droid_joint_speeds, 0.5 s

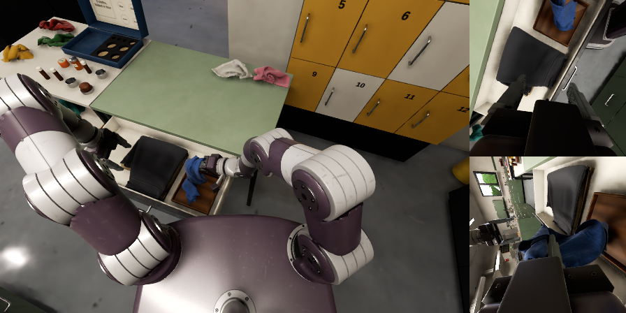R joints -29 33 82 50 -52 -57 93, 394 162 234, 24 89 -40, 5 -42 -91, 7. L joints 41 38 22 85 19 44 -151, 401 420 294, 5 -25 -97, -99 8 -7, 85. Torso joints 791. Base. Head 0 60. Camera 9 2 977, 50 0 -87, 0 -100 0

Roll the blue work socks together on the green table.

[-0.04, -0.06, 0.11, -0.05, 0.40, -0.44, -0.11, 0.92, 0.00, 0.00, 0.00, 0.00, 0.00, 0.00, 0.00, 0.10, 0.000, 0.000, 0.000, 0.000, 0.00, 0.00]
